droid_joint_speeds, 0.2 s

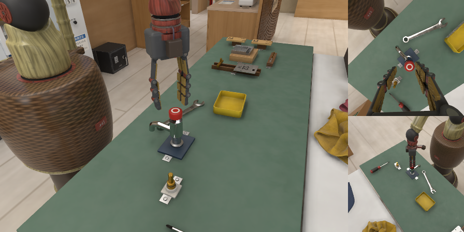R joints 5 4 29 109 0 37 40, 492 -40 989, 0 0 -100, 70 71 0, 58. Torso joints 256. Camera 695 -522 1302, -31 76 -58, 94 35 -4

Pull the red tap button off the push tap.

[-0.05, 0.11, 0.02, -0.09, 0.00, -0.05, 0.05, 0.56, 0.000]
